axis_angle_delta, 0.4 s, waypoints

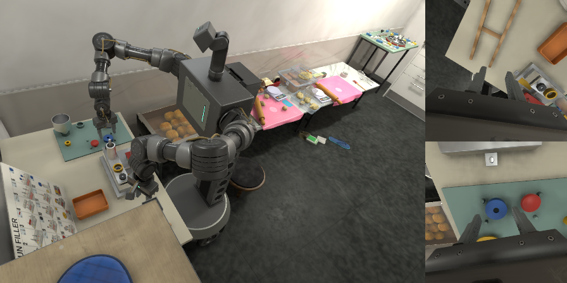R 475 -283 57, 0 0 -100, 98 18 0, 65. L 487 253 202, 0 0 -100, 43 -90 0, 41. Base. Camera 684 779 1118, -48 -52 -71, -83 53 17

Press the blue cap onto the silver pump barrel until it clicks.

right position: 0.0 0.0 -0.4; rotation: -0.68 -0.72 0.14 0.1
left position: 0.0 0.0 0.0
base: 0.0 0.0 0.0
